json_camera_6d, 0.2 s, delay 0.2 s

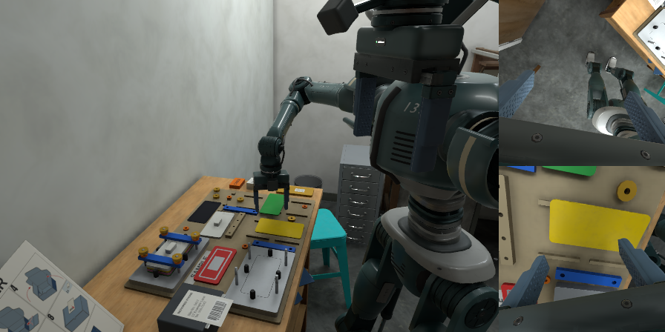R 73 134 1097, 4 93 36, 100 -7 6, 85. L 159 -29 378, 3 92 39, -18 -37 91, 110. Base. Camera 649, -3 -92 -39
{"right": {"position": [0.073, 0.134, 1.097], "rotation": [-0.078, -0.357, 0.931, 0.996, -0.067, 0.058], "gripper": 0.085}, "left": {"position": [0.159, -0.029, 0.378], "rotation": [-0.983, 0.097, -0.157, -0.182, -0.375, 0.909], "gripper": 0.110}, "base": [0.000, 0.000, 0.000]}

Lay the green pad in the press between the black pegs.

{"right": {"position": [0.082, 0.100, 1.185], "rotation": [0.128, -0.358, 0.925, 0.991, 0.014, -0.131], "gripper": 0.085}, "left": {"position": [0.159, -0.029, 0.378], "rotation": [-0.983, 0.097, -0.157, -0.182, -0.374, 0.909], "gripper": 0.110}, "base": [0.000, 0.000, 0.000]}
